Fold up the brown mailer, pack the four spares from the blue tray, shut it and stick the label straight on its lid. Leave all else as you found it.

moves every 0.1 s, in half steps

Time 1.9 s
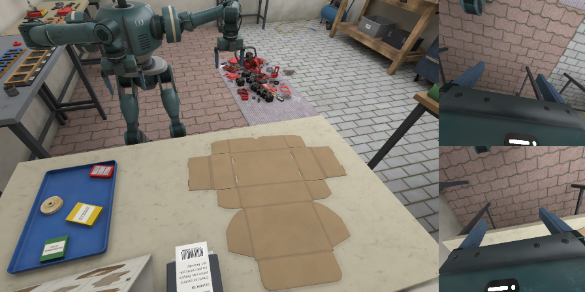C547 R412616432500600500597500525110e339571449 L513621496500600500597500524110e517579570

hold
E490506
E465520
E432538
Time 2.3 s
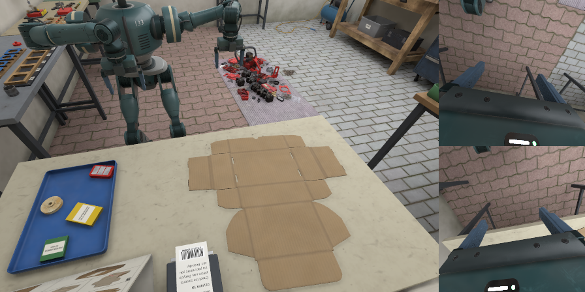C547 R412616432500600500597500525110e339571449 L513621496500600500597500524110e517579570

E404553
E390561
E397557
E423543
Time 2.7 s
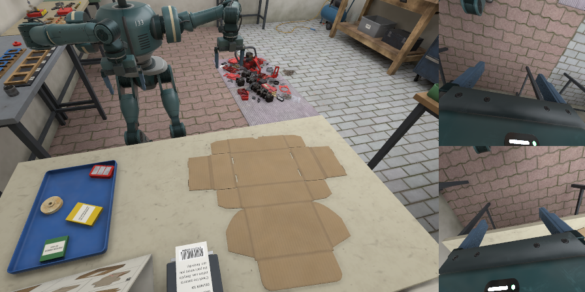C547 R412616432500600500597500525110e339571449 L513621496500600500597500524110e517579570

hold
hold
hold
hold
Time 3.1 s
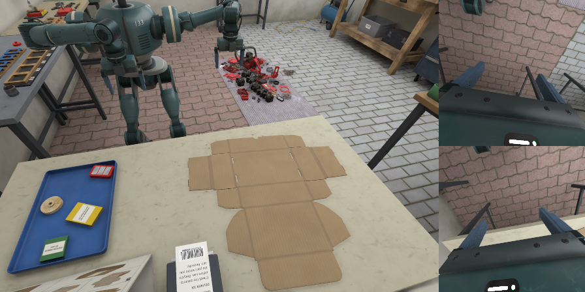C547 R412616432500600500597500525110e339571449 L513621496500600500597500524110e517579570

hold
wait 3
L501502496498500500500
L501504486494502499500
L504506476488504497500
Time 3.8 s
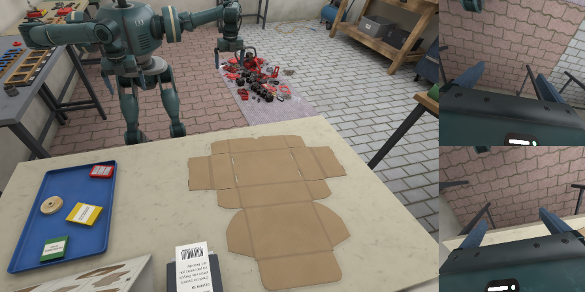C547 R412616432500600500597500525110e339571449 L514622494501600497597500523110e518579570

L505508464483506496500
L505508454479506495500
L506508444475508494500
L505506433469510492500
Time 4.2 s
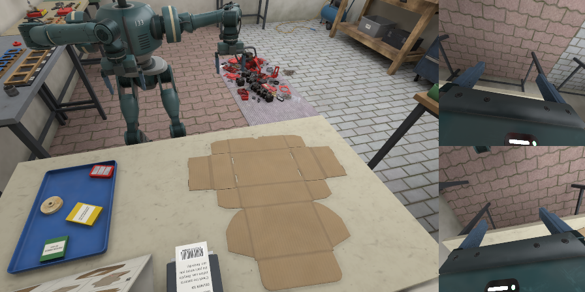C547 R412616432500600500597500525110e339571449 L515623485504598482598499519110e519584568

L503500422463512491500
L499494413457516489500
L495486406454518486500
L491474399448518485500e507552479
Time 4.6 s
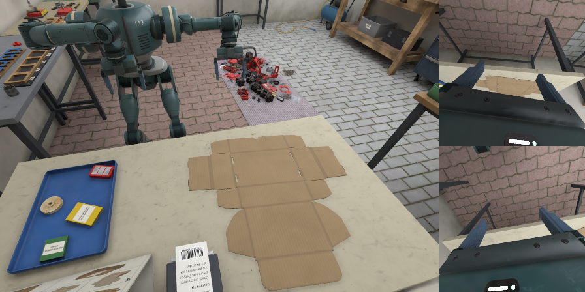C547 R412616432500600500597500525110e339571449 L515621464509586449600494507110e520593565

L483460395442520483500e502546476
L471444394439524480500e501542471
L460430397435526479500
L450412403431526478500
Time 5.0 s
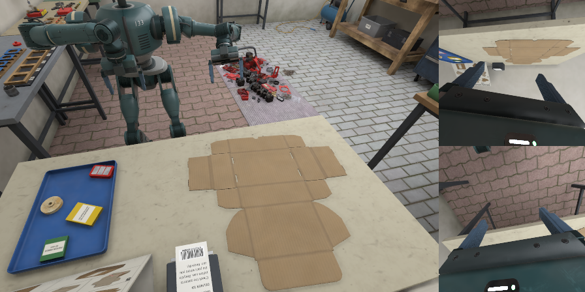C547 R412616432500600500597500525110e339571449 L508608442506552415598480495110e521604558

L437396416428528476500
L427382430423530468500e490552456
L431380447426528448500e490538456
L446392460433520421500e492524457
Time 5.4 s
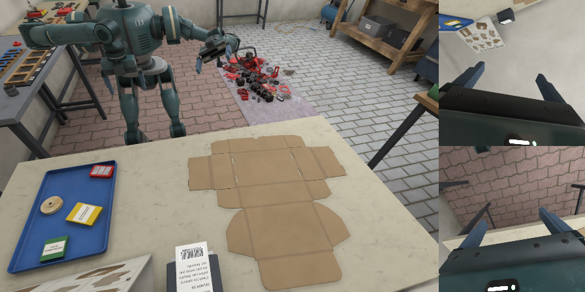C547 R412616432500600500597500525110e339571449 L494584428494501400584446494110e519616548

L459412467439508398500e494510459
L455428472444500385500
L440438477444496379500
L426450483443494374500
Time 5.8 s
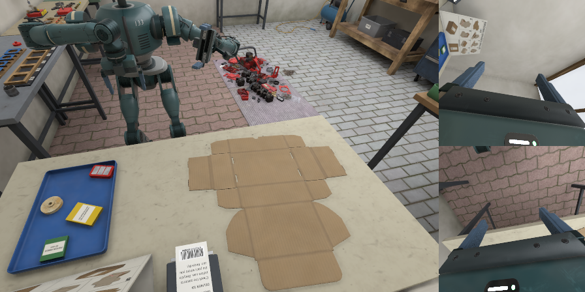C547 R412616432500600500597500525110e339571449 L482569422480470407513405528110e517616539

L412464490442494372500
L398482495440494369500
L391502497438496369500
L391524499436498368500
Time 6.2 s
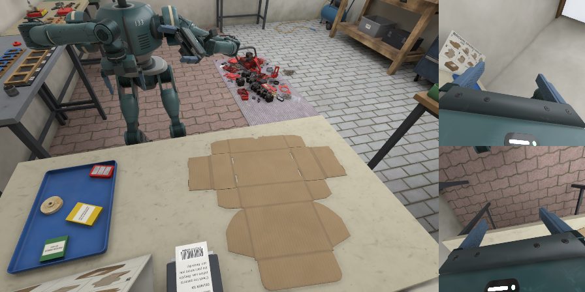C547 R412616432500600500597500525110e339571449 L460566421448465422435456562110e517612530

L397546501434502370500e493474461
L407568501434506370500e493470463
L421584501435512372500e494466467
L435596502440520378500e492464467
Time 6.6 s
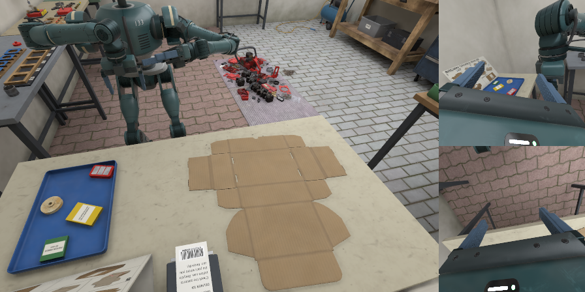C547 R412616432500600500597500525110e339571449 L441582421422496437446555563110e515606522

L450600510448528386500e490464467
L463602517459536393500
L478602521470538400500
L499596518476536405500
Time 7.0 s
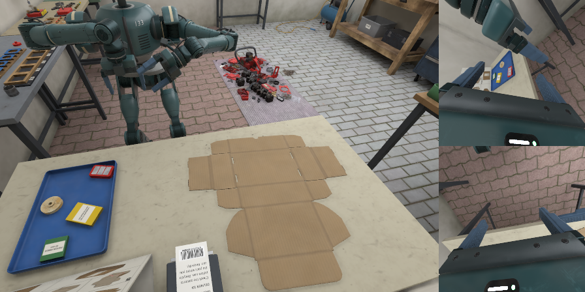C547 R412616432500600500597500525110e339571449 L434604425423543453521587545110e513599515

Re500498500 L521588514482534409500e483478469
L542576506487530414500e483480471
L555562502491526419500e484480473
L564546500494524424500e484476475
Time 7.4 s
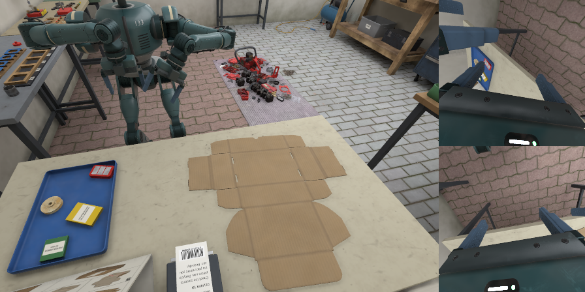C547 R412616432500600500597500525110e339571449 L443619426454580461577558527110e509594509

L567532496495520429500e485472480
L567518494498514435500e486476482
L565506496500512442500e487480484
L561498497500510451500e489482487
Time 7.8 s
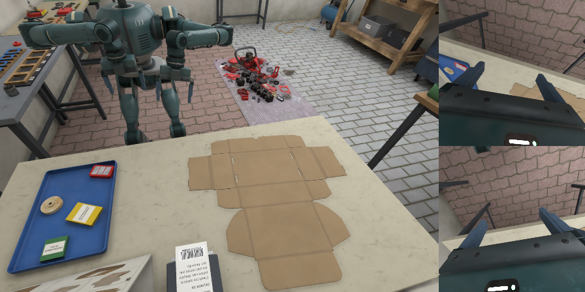C547 R412616432500600500597500525110e339571449 L458623425490593463597516516110e506589505

L552494497501506457500e490486489
L546490499501504463500e490486489
L537488499502502469500e492488492
L529490499502502476500e492490492
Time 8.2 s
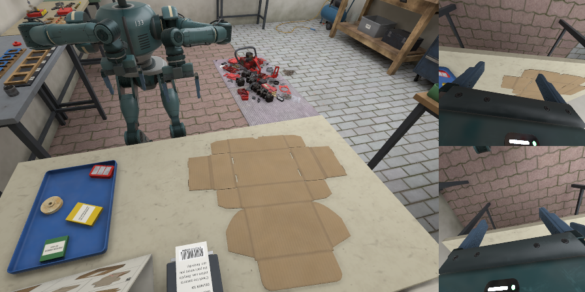C547 R412616432500600500597500525110e339571449 L467621424514592464599490513110e504586503

L521492499502500484500e495496495
L510494501500500492500
L504498501
hold
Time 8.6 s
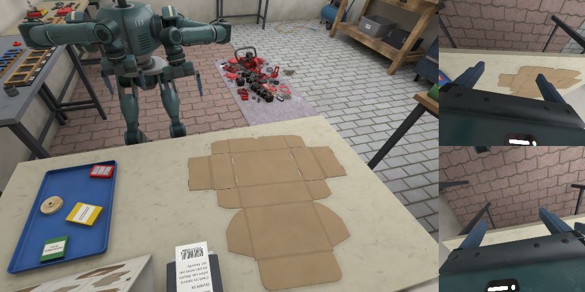C547 R412616432500600500597500525110e339571449 L470620425519592465598485512110e504585502

hold
hold
R470506465493502502460 L504506458500500500460
R441512431485504502460 L509514416500500498460
R426514415483504504460 L509518399500500498460
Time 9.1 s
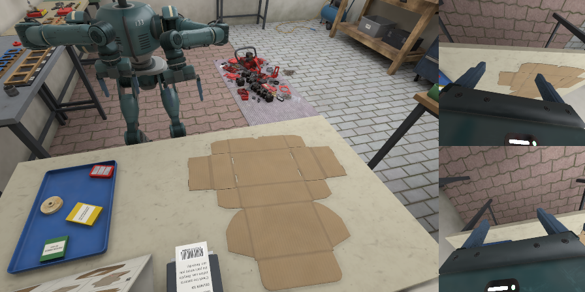C547 R406617425499600495597502523097e334572449 L471621416519592465598484513102e499585497

R428514418483504504460 L510516402500500500460
R430512418481504503460 L512516402498500500460
R430514418481504503460 L509514407498500500460
R430512418481504503460 L505508441498500500460
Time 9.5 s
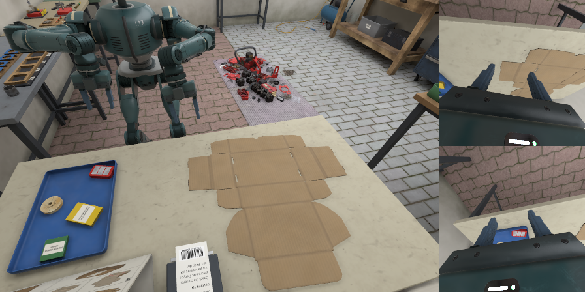C547 R390620407496598481598507520061e324574449 L473624395519592465598484513066e484586485

R430512418482504506460 L501504480498500500460
R430512418482504506460 L500500498498500500460
R432514419481504503460 L500500500500500500460
R429514420481504503466 L500500500500500500462
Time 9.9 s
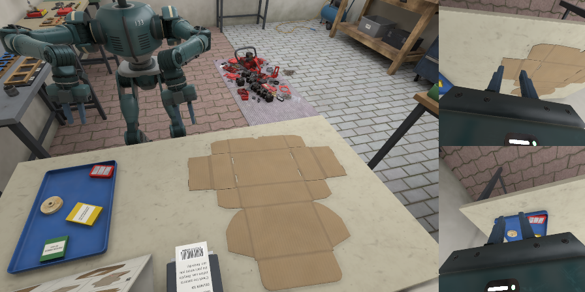C547 R375623389492595468598513515025e317576449 L473625392519592465598484513030e482586483

R434512426483504504500
R460508453
R487502484496500501500
hold
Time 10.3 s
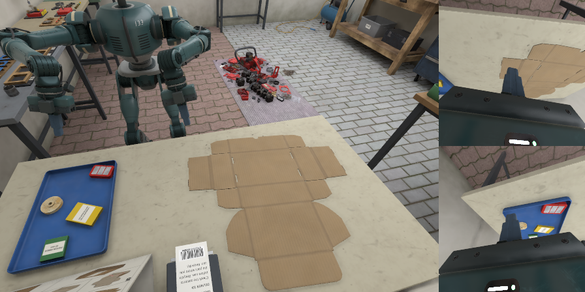C547 R366625379490592461598516513000e314578449 L473625392519591465598484513000e482586483

hold
R500500500
B501501500
B502504500
B504508500
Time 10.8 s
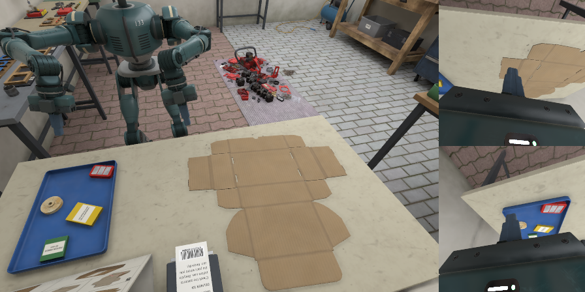C547 R367625378490591461598516512000e315578449 L474625392519591465598484513000e482586483

B506511500
B508513500
B510516500
B511519500
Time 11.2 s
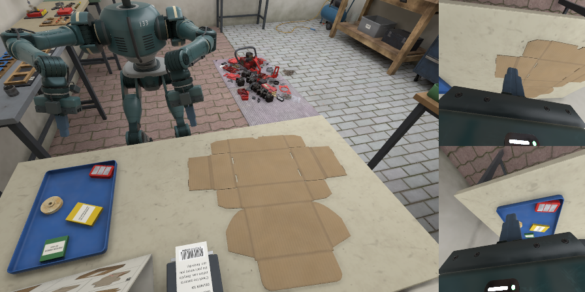C547 R373625377490591461598516512000e321578447 L480625390519591465598484513000e489586481

B513521500
B514523500
B515526499
B516528499
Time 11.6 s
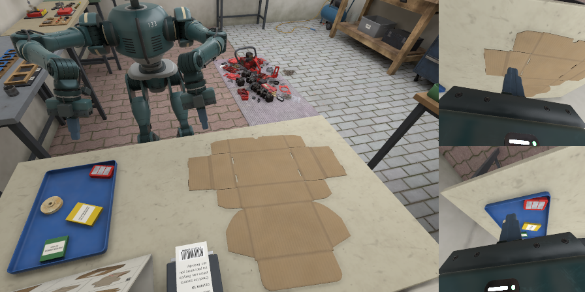C547 R383625374490592461598516512000e332578444 L490625387519591465598484513000e500586478

B518530500
B519532500
B520534500
B521535500
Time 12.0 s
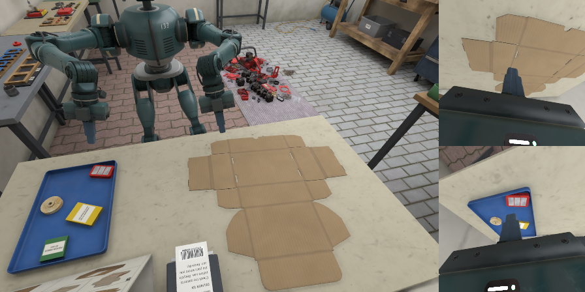C547 R400625369490591461598516512000e348578439 L507625382519591465598484513000e515586473

B522536500
B522538499
B523539499
B523539500
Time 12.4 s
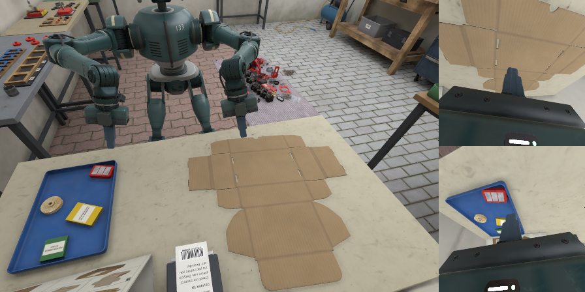C547 R415625364490591461598516512000e366578434 L522625377519592465598484512000e533586467

B523539500
B523539500
B524540499
B524539500
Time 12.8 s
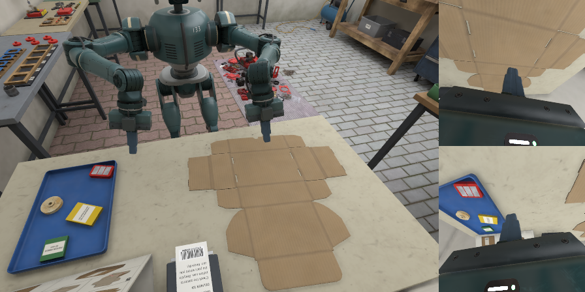C547 R437625358490591461598516512000e385578428 L544625371519591464598484512000e553586462

B523539500
B522538500
B521537499
B521535499
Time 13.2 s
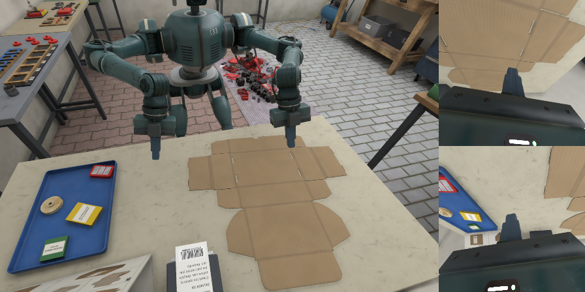C547 R455625352490591461598516512000e404578423 L562625365519592464598484512000e571586456

B521534500
B520533500
B518531500
B517529500
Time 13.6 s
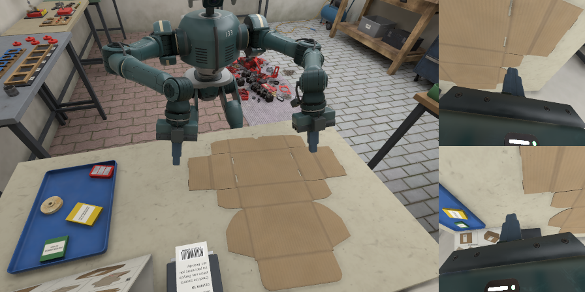C547 R471625347490591461598516512000e420578418 L578625360519592464598484512000e587586451

B516527500
B514524499
B513522500
B512520500
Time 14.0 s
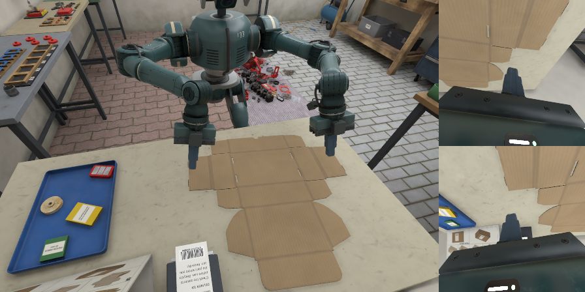C547 R483625343490591461598516512000e432578414 L590625356519591464598484512000e599586447

B510517500
B508514500
B506511500
B505508500
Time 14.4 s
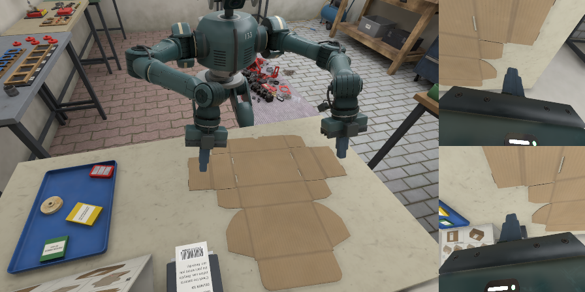C547 R490625341490591461598516512000e439578412 L597625354519592464598484512000e606586445

B504505500
hold
hold
hold
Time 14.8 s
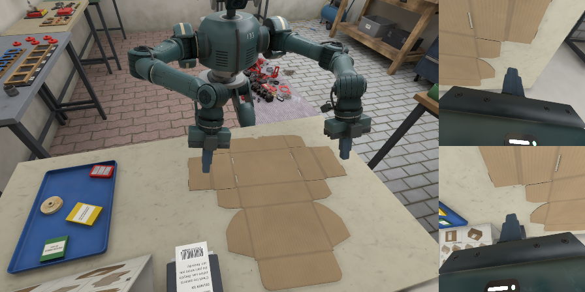C547 R492625341490591461598516512000e440578411 L599625354519592464598484512000e608586444

R504538493 L504536491
R506574483 L507574481
R507592481 L505592479500502500500
R505584489 L503582486
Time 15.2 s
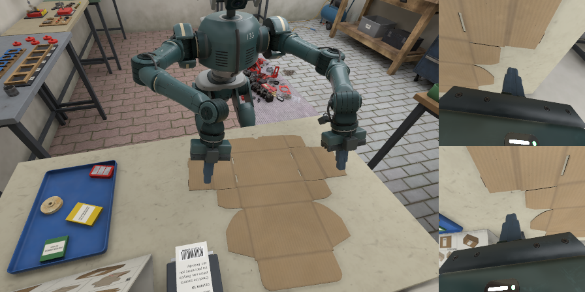C547 R493637338490592461598516512000e442584410 L600638350519592465598484512000e606592443

R503572497 L503570495
R500558498 L500558498
R498540500 L500542500
R500526500 L500526500
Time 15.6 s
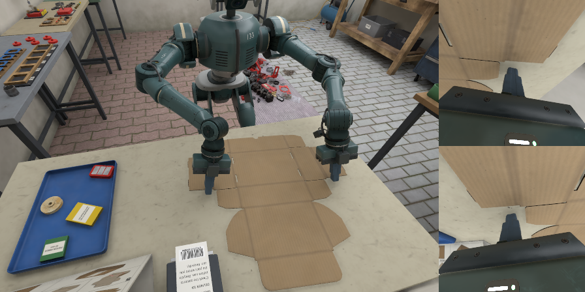C547 R493650337490592461598516512000e443590409 L600650350519591464598484511000e605599443

R500520500 L500520500
R500520500 L500518500
R500514500 L500516500
hold
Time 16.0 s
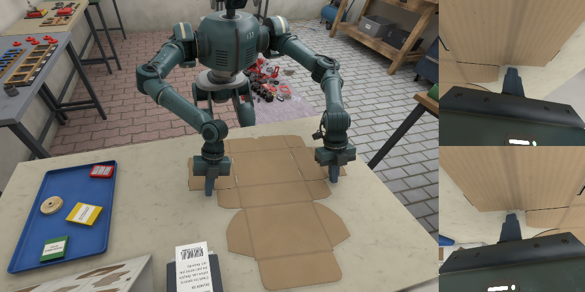C547 R493652337490591460598515512000e443591409 L600652350519591463598484512000e605600443

hold
R501508506 L501508504
R499502514 L501502513
R500502527 L501500531
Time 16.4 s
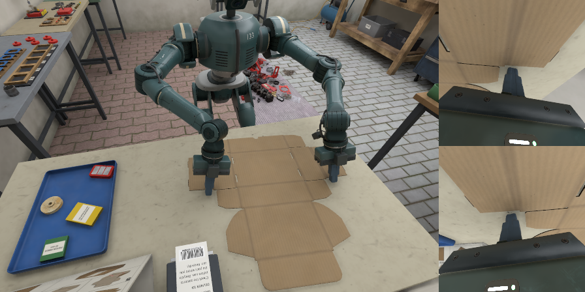C547 R493652339490591460598516512000e442591409 L600652351519591464598484512000e607599444

R499502537502498500500 L501500548502496500500
R501502539502496500500 L499500553502494500500
R499502537502494500500 L497500553502496500500
R499502537502494500500 L497500553502496500500
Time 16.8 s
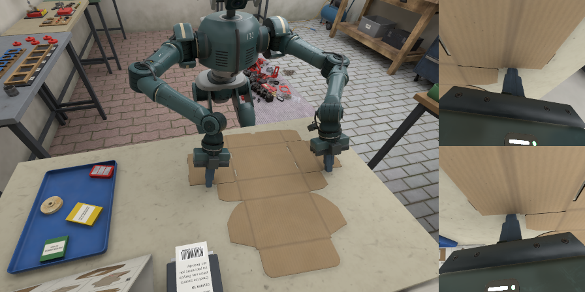C547 R493652347491591460598516515000e437590411 L600652363520591465598484515000e617599450

R499502537502496500500 L497500553500496500500
R501502537502496499500 L497500553500494500500
R499502537502496499500 L498500551
R500502535502496500500 L496502550502496500500
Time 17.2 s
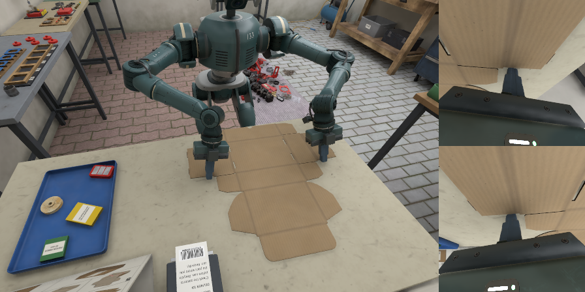C547 R493652354493591460597515518000e432589412 L599652374521591465597484518000e625599457

R500502535502496500500 L498502551502494500500
R501502537502494500500 L498502551
R499502537502494500500 L497500553502496500500
R501502537 L495500552500496500500
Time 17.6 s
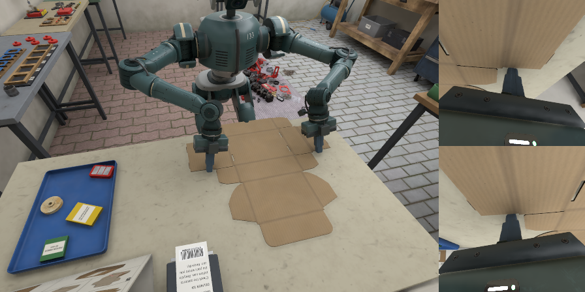C547 R493652362494591460596515522000e429589414 L598652385522591466596484521000e630598463

R500502533500496500500 L497500547500496500500
R499502520 L499502529
R501498506 L500498510502498500500
R501480496 L499480498
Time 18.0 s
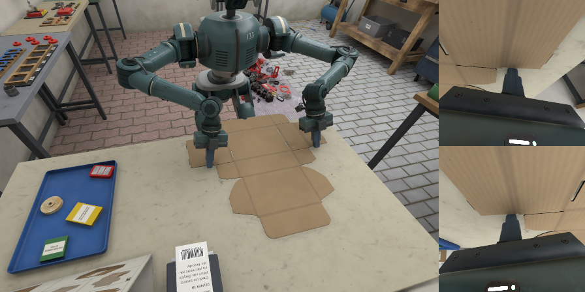C547 R493652366495591460596516523000e427588415 L598652391523592467596484523000e633598466

R502458492 L500458492
R500446490 L500448490
R500450490e506472501 L500452490
R501470494 L499470494
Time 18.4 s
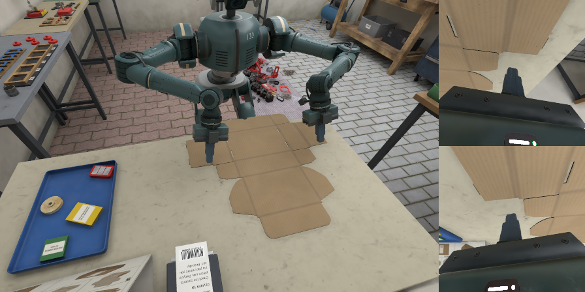C547 R493642364495592460596515523000e427584415 L598642389523592467596484523000e632594465

R500490498
hold
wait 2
B499501500
B492503500
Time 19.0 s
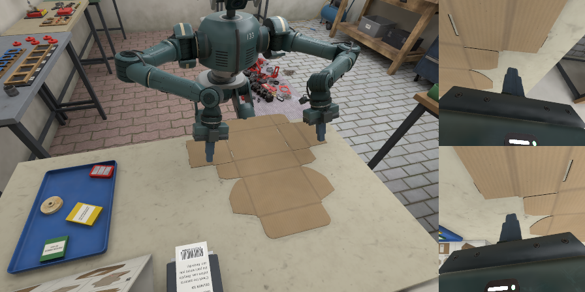C547 R493641364495592460596515523000e427583415 L598641389523592467596484523000e632594465

B480505499
B472507499
L500496502 B475506499
hold
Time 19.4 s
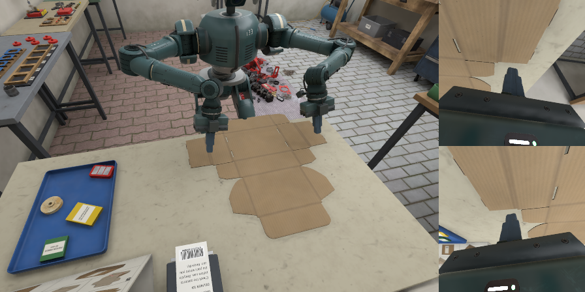C547 R493641375495591460596516523000e427583426 L598641400523591467596484523000e632594475

hold
hold
hold
hold
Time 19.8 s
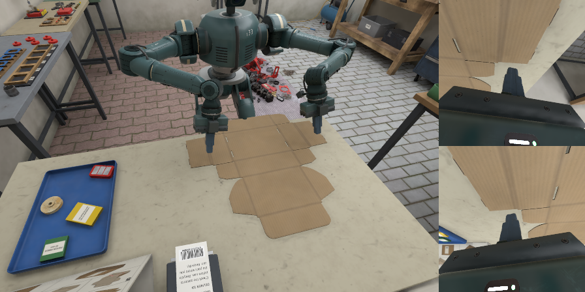C547 R493641374495591460596516523000e427583426 L598641399523592467596484523000e632594475

hold
R503500505500502498540 L496502499501498502500
R515502524499516487540 L480506499505486512500
R526504545500532475540 L461508499511472523500
